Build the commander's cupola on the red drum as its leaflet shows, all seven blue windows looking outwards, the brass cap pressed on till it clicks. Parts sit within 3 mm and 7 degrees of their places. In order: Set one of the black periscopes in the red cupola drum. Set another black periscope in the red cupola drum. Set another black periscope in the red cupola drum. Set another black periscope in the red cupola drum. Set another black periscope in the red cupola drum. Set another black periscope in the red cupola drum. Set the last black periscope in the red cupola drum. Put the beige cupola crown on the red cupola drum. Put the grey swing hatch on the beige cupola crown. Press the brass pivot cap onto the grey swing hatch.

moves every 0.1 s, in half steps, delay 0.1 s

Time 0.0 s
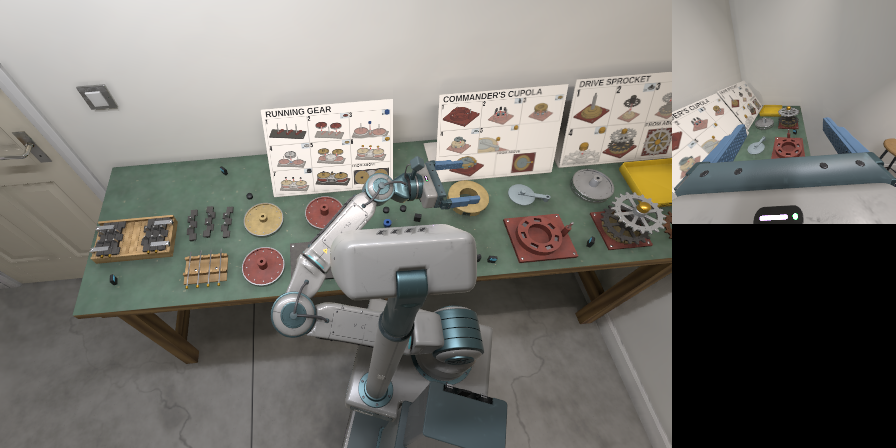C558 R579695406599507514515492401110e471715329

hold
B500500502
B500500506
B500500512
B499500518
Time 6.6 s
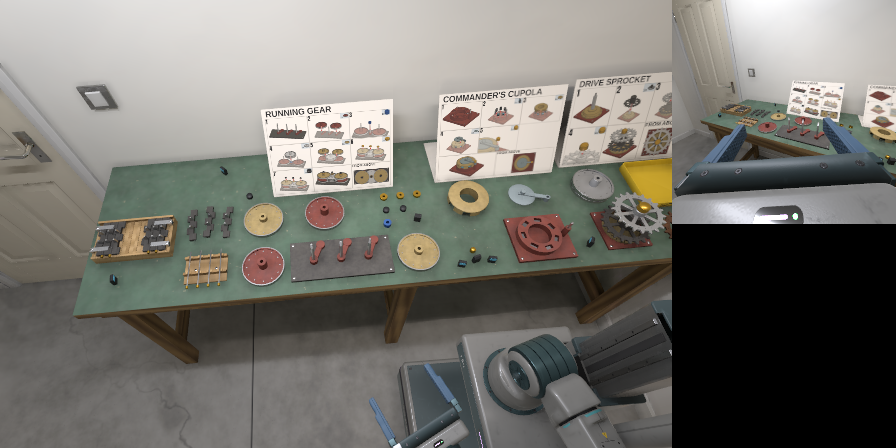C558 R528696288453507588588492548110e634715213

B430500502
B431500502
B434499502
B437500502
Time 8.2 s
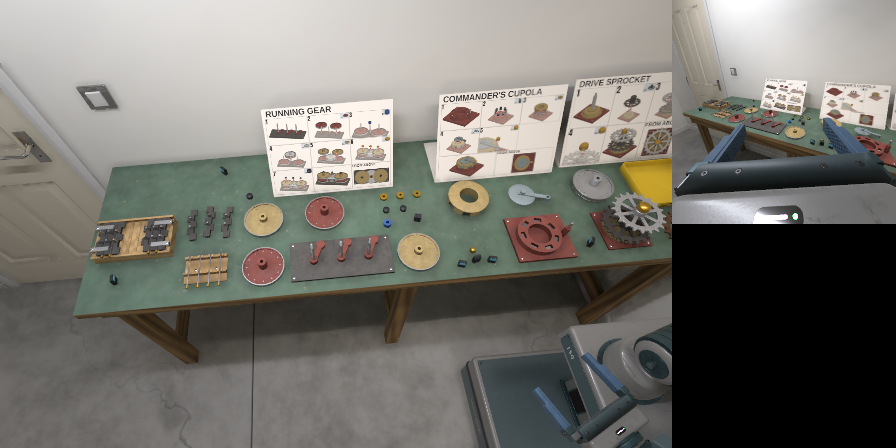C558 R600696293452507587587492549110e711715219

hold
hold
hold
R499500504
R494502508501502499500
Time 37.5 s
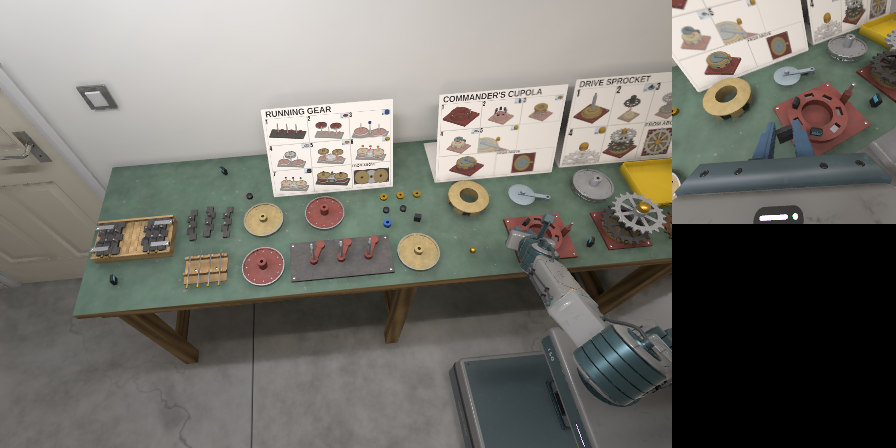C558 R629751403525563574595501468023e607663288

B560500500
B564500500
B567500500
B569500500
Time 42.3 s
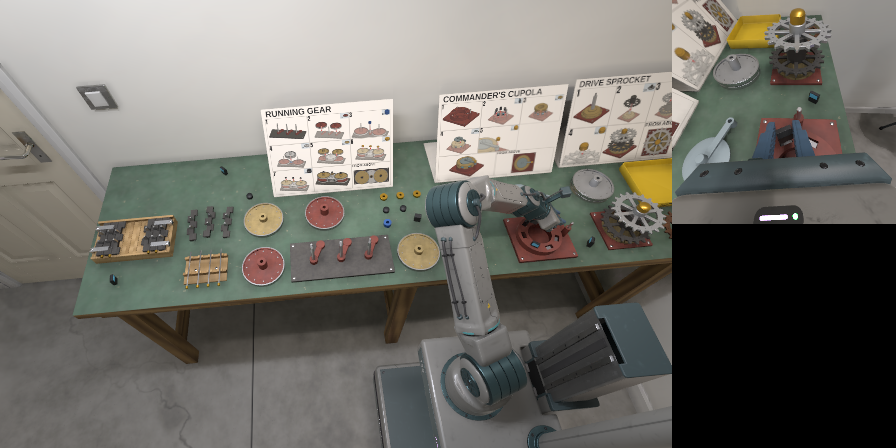C558 R667761419576563516520500402023e559674373

hold
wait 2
R500504500
R500508500
R501512501499502501500
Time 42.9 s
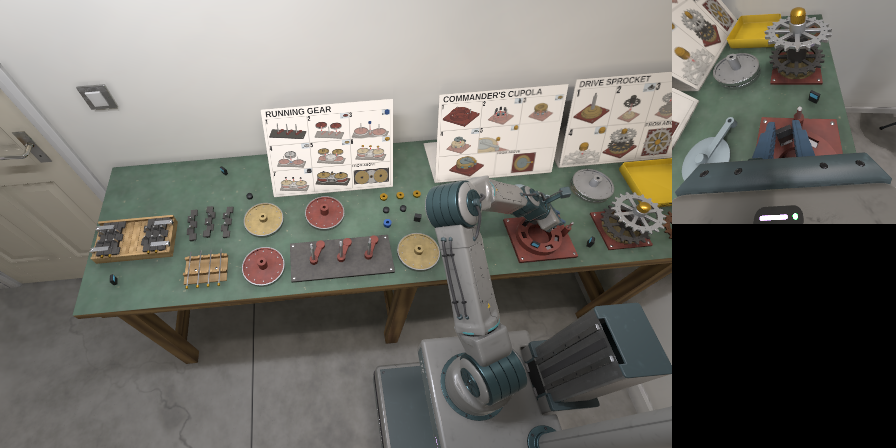C558 R667761419576563516521500402023e559675373

R503512500
R503510500497500500500
R500510500
R500510500
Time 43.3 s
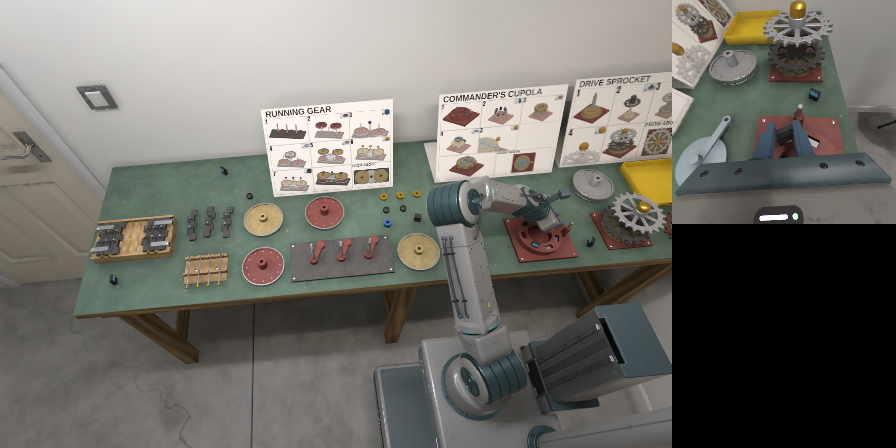C558 R667764419576563514520499402023e559676374

R500508500
R500506500
R500506500
R500506500
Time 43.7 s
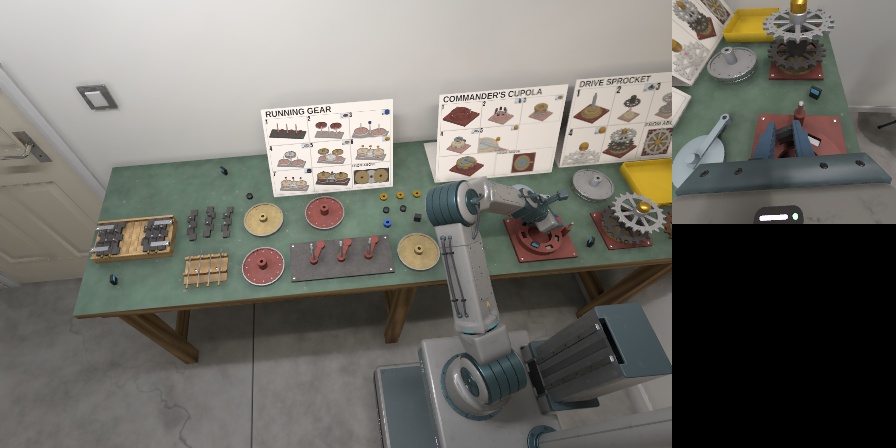C558 R668765419576563514520498402023e559678375

R500506500
R500506500
R500508500
R500508500
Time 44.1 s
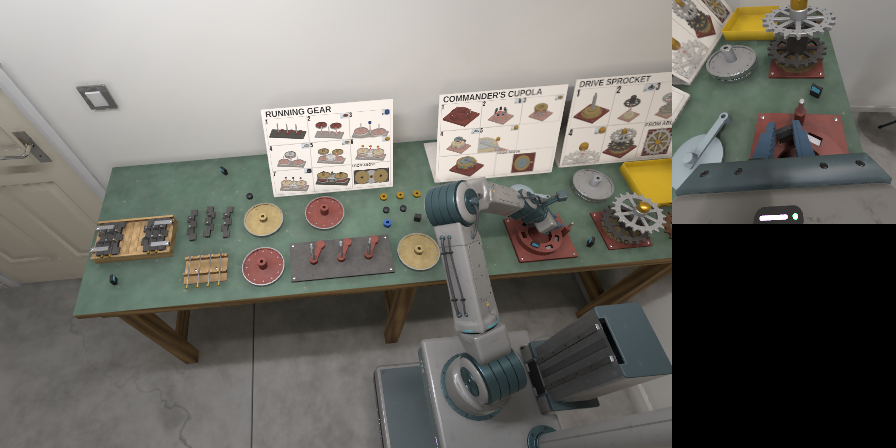C558 R668767419576563514520498402023e559679376

R500508500
R500508500
R500506500
hold
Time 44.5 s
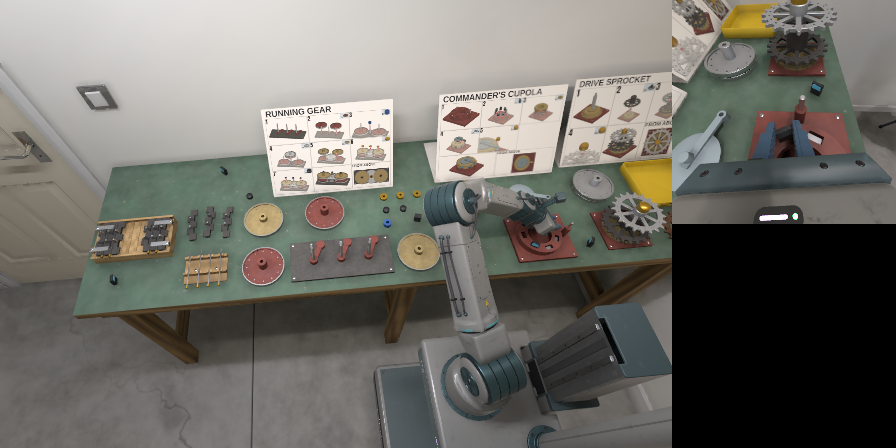C558 R668769419576563514520498402023e559680377

hold
R500502500500500500510
hold
hold
hold
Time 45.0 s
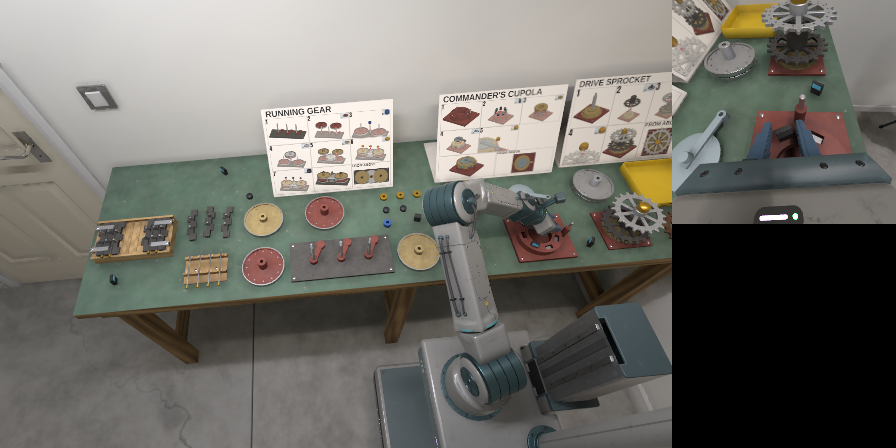C558 R668769419576563514520499402033e559681377

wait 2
R499476499501500501500
R491452503503498500500
R460450516503488500500
R426460533500476500500
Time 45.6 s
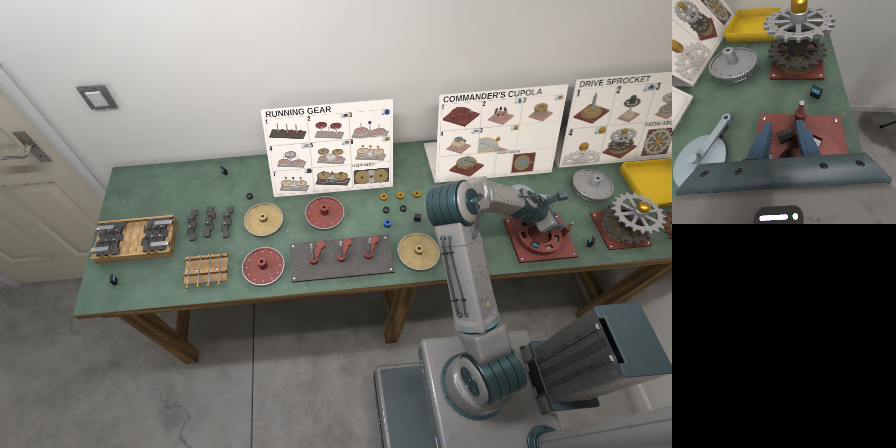C558 R667764419576563516520500402033e559676374

R406472541500470497500
R400482541500468497500
R396492545501468499500
R397496546501468499500
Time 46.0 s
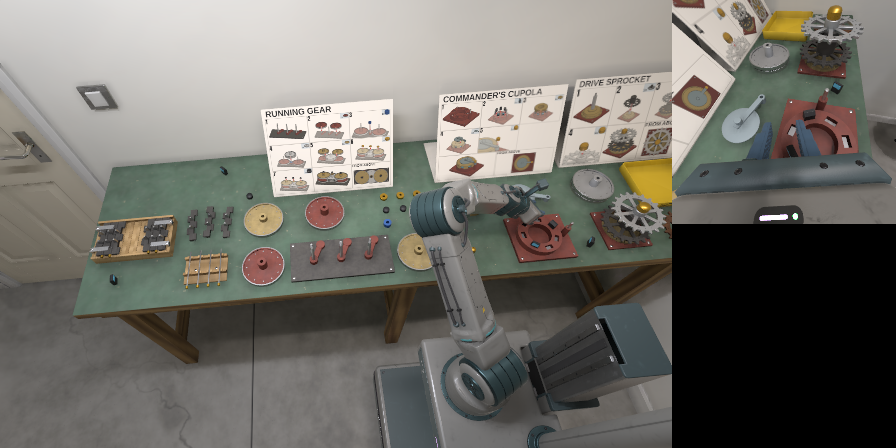C558 R648757427572562531541500409033e547671365

R399500542501468499500
R406502538500470500500
R426502530500476500500
R447502523501482499500
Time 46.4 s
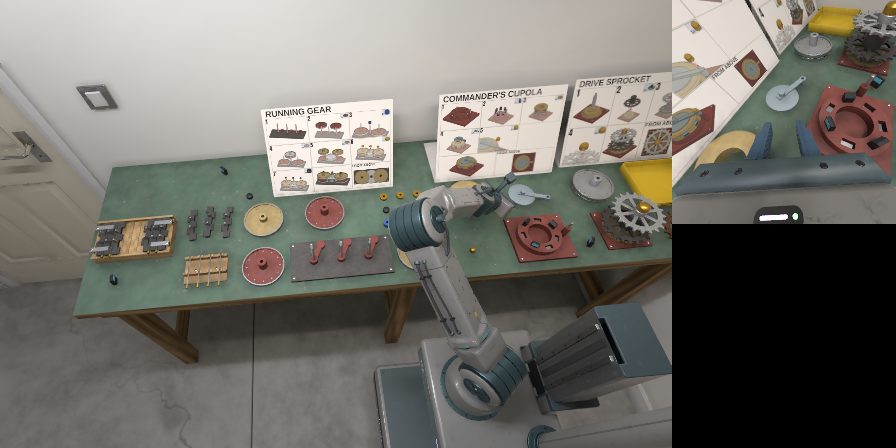C558 R628757436564562546559500419033e537671358

R473502512
R490502504
hold
hold
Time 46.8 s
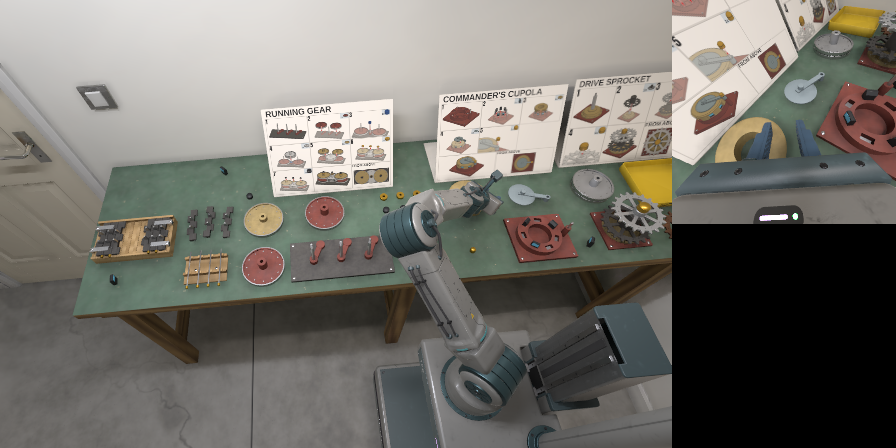C558 R619757440559561553567500426033e533672356

hold
B506500500
B517500500
R497498500500498500500 B529500500
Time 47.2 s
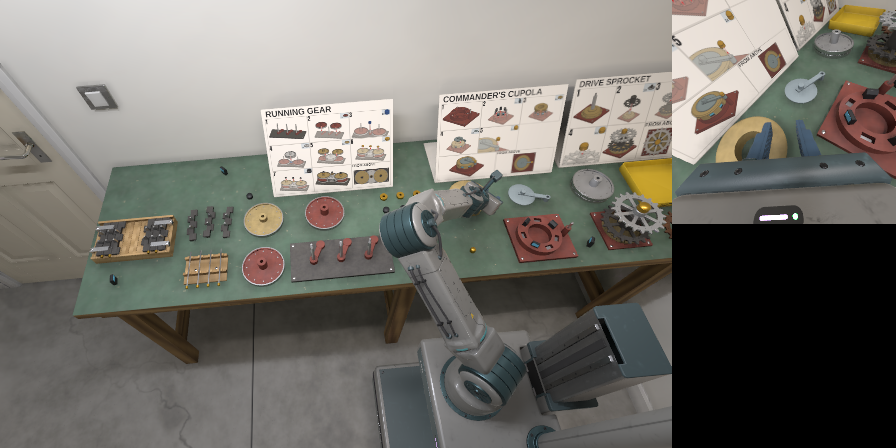C558 R617757440559561553567500426033e532672356

B539500500
B548500500
R499500499 B556500500
B561500500
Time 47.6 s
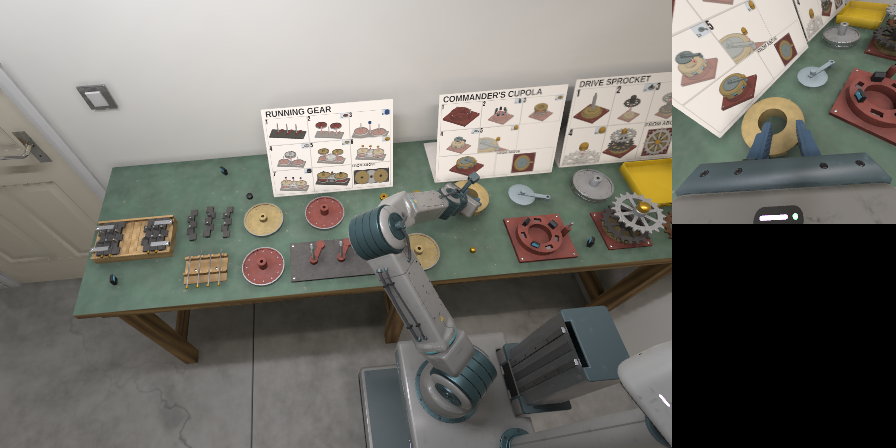C558 R599757438558561553568500426033e517671355

B564500500
B565500500
B564500500
B560500500
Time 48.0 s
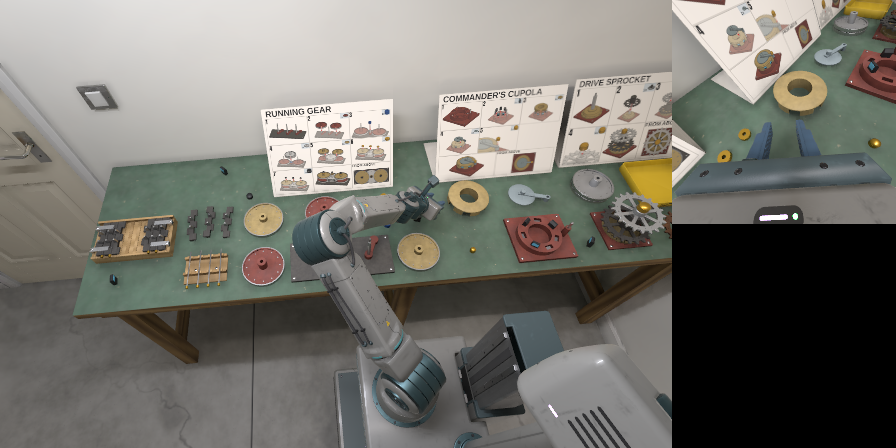C558 R571757436558561553568500426033e489671352

B554500500
B546500500
B536500500
B526500500
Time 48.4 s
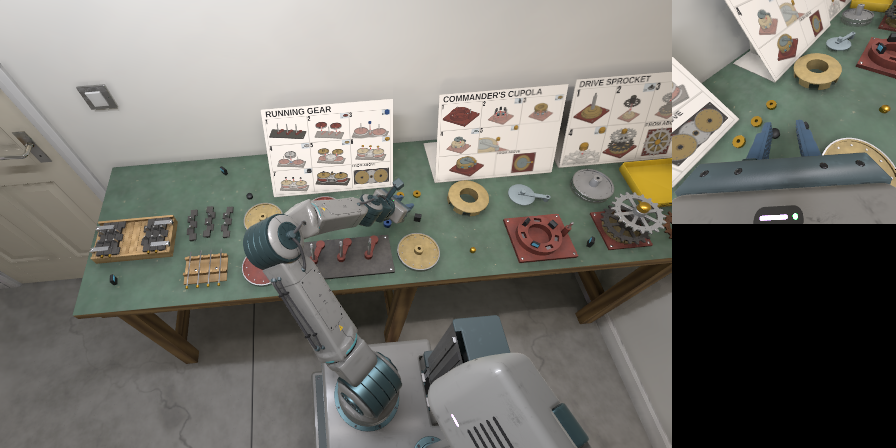C558 R548757434558561553568500426033e465671350

B514500500
hold
hold
hold
